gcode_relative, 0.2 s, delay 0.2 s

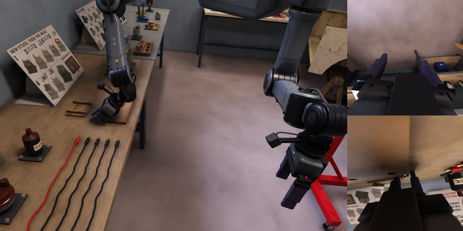R 442 -351 19, 52 -52 -68, 71 70 0, 30. L 361 441 192, 13 -4 -99, 87 48 9, 94. Base. Camera 880 488 673, -63 -54 -57, -69 72 8

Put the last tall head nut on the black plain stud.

T1 G91 G1 X0.0 Y0.0 Z7.0
